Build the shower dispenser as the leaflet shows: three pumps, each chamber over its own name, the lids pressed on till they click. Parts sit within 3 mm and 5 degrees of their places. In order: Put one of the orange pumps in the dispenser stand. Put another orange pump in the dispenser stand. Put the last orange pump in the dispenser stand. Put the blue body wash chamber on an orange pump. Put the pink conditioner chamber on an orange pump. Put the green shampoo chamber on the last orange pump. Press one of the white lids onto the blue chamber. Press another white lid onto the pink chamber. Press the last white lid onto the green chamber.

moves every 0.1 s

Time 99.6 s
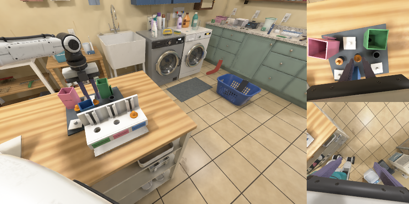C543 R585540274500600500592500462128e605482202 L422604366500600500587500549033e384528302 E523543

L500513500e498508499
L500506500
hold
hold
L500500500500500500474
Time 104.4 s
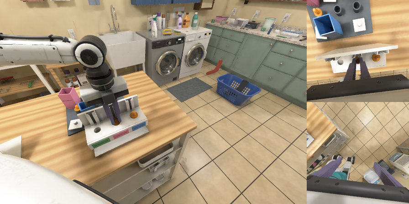C543 R585540274500600500592500462128e605482202 L461595324500600501587500549014e389522305 E523543

hold
L500500500500500500516
hold
hold
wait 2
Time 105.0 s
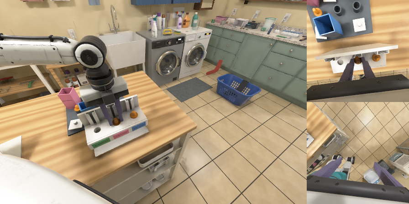C543 R585540274500600500592500462128e605482202 L461595324500600501587500549030e389523305 E523543

hold
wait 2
L500492500
L500483500
L500472500
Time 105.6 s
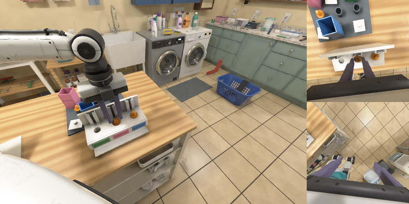C543 R585540274500600500592500462128e605482202 L461590324500600500587500549030e388522305 E523543

L500466500
L497470502
L491477505
L478485512499500500500e488503489
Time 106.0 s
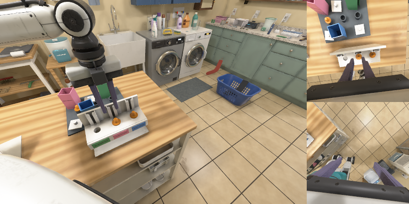C543 R585540274500600500592500462128e605482202 L459578325500600501587499549030e388519303 E523543

L465492519e482509484
L457496522
L455499523500500501503
L455500524
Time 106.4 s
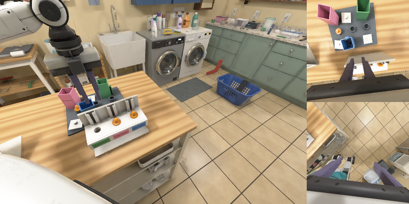C543 R585540274500600500592500462128e605482202 L440576336501600500587499549031e379525296 E523543

L455501524
L455502524
L455503525
L455504525
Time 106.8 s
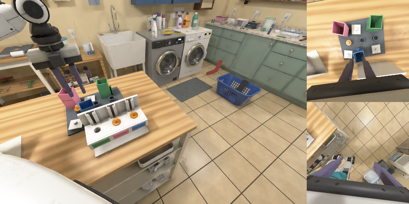C543 R585540274500600500592500462128e605482202 L420577346501600499587499549033e375531291 E523543

L456508524
L460514521
L467519518
L481521511
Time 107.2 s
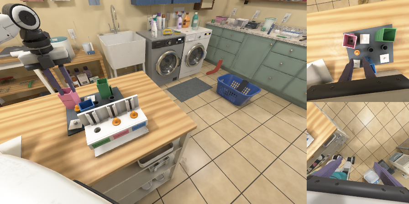C543 R585540274500600500592500462128e605482202 L404583355501600499587500549033e374534289 E523543

L493519504
L499512501
hold
hold
hold
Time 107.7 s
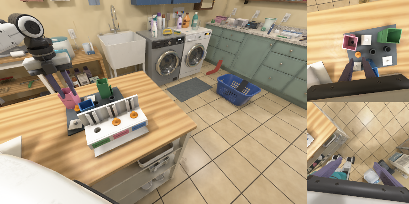C543 R585540274500600500592500462128e605482202 L403588355500600500587500549033e373535288 E523543

L500506500
L500514501
L501525501
L501533501
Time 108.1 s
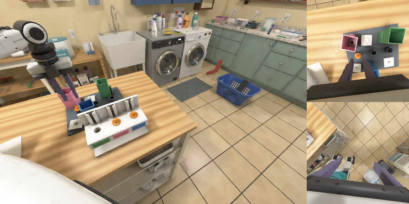C543 R585540274500600500592500462128e605482202 L403592355500600500587500549033e373536288 E523543

L500533500
L500529500
L500521500
L499513500
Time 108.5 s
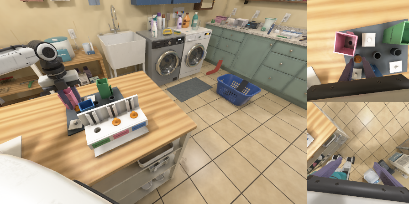C543 R585540274500600500592500462128e605482202 L404606355500600500587500549033e372537287 E523543

L499506500
L500502500
hold
L500500500500500500474
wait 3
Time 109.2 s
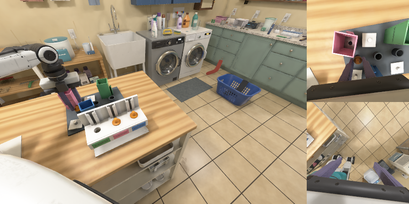C543 R585540274500600500592500462128e605482202 L403608355500600500587500549033e372538287 E523543

hold
hold
hold
hold
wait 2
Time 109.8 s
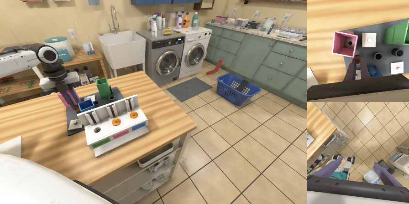C543 R585540274500600500592500462128e605482202 L403608355500600500587500549014e372538287 E523543

L500492500
L500483500
L501474500
L501468499
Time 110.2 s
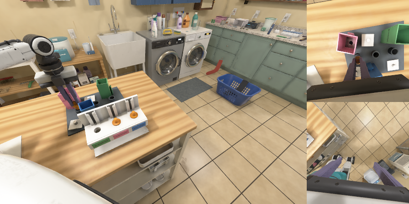C543 R585540274500600500592500462128e605482202 L403601355500600500587500549014e372537287 E523543

L504460496
L509454492
L515455486
L521460480
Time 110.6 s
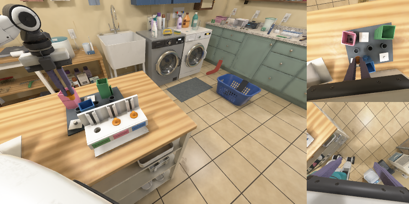C543 R585540274500600500592500462128e605482202 L408580351500600501587500549014e373535288 E523543

L527467475
L531473470
L534481467
L536486466
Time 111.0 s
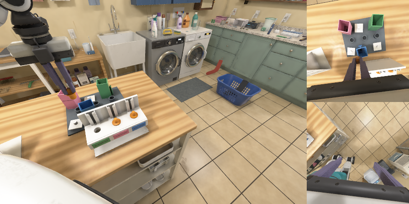C543 R585540274500600500592500462128e605482202 L422569337499600501587500549014e373533289 E523543

L537491465
L538495465e504490505
L538499464
L536503466
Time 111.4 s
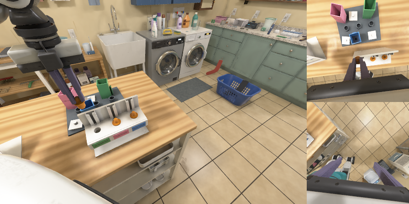C543 R585540274500600500592500462128e605482202 L438567322499600501587501549014e376529292 E523543

L528511473
L519519482
L510531491
L503538498
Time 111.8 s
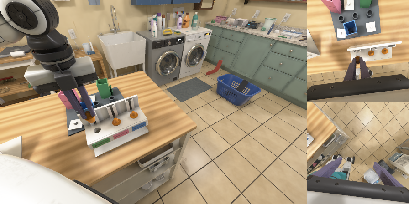C543 R585540274500600500592500462128e605482202 L445578315499600500587501549014e377529294 E523543

L500533500
L500524500
L500513500
hold
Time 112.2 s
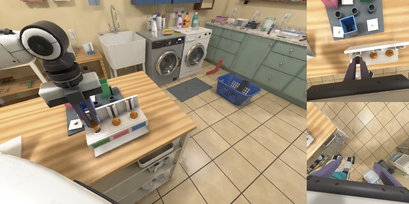C543 R585540274500600500592500462128e605482202 L445587316500600500587500549014e375533292 E523543

L500500500
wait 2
L501503500
L501507500
L500508500
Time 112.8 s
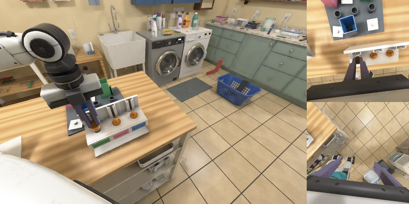C543 R585540274500600500592500462128e605482202 L445588315500600500587500549014e375533292 E523543

L499508500
L499510499
L500512500
L500512500
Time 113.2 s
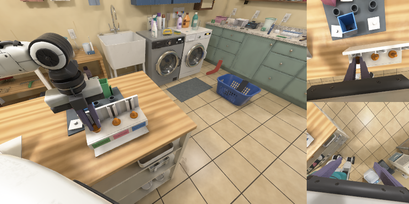C543 R585540274500600500592500462128e605482202 L445592315500600500587500549014e375534291 E523543

L500510500
hold
L500502500
hold
